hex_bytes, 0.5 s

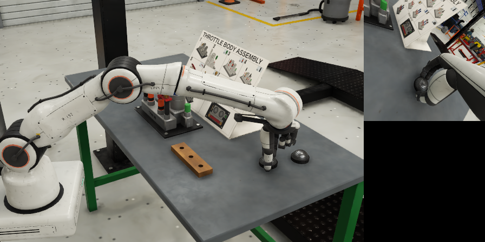R 272 742 1121, 1 100 3, 25 -3 97, 53, tips 21 27 176, 34 101 178, 9 101 178, -14 57 86, -30 57 78. Base. Camera 764, 0 48 88, 100 0 0

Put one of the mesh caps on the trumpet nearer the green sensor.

8608574B08007EF7FDB8A8008008008008008008008008007F88237D57FC80E7D8800800800
